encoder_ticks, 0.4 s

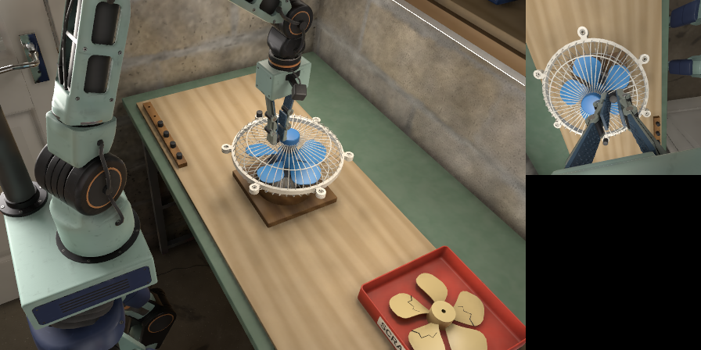R joints -28 15 -20 111 7 54 87, 449 79 231, 0 1 -100, -99 -12 0, 14. Torso joints 393. Base. Camera 7 -619 913, 36 61 -70, 88 -47 5
1728,2223,1815,3315,2130,2668,3039,14,393,0,0,2048

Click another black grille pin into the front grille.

1848,2280,1777,3249,2161,2688,2925,0,393,0,0,2048
